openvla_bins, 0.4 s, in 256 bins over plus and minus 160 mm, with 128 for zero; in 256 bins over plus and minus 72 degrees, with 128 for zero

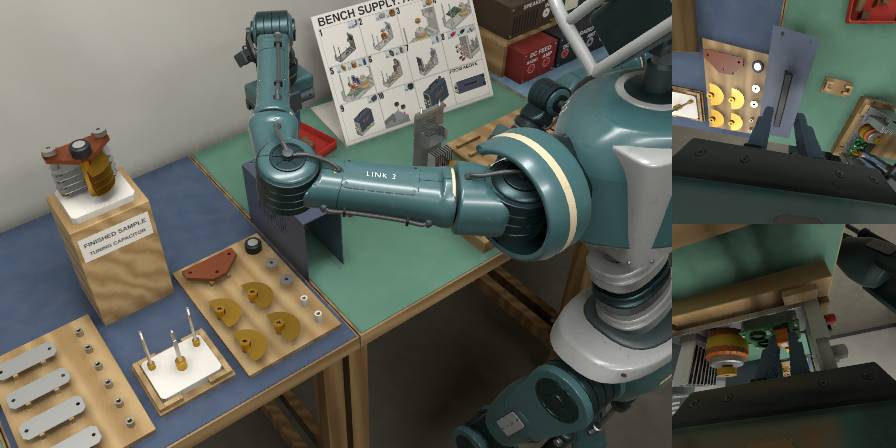R 307 -66 1453, -47 84 28, 57 53 -63, 14. L -91 -154 1313, 4 74 67, 82 -41 40, 30. Base. Camera 1001, -4 -74 -67

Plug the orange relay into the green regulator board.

128 129 129 128 128 128 1 128 128 128 128 128 128 70 128 128 128
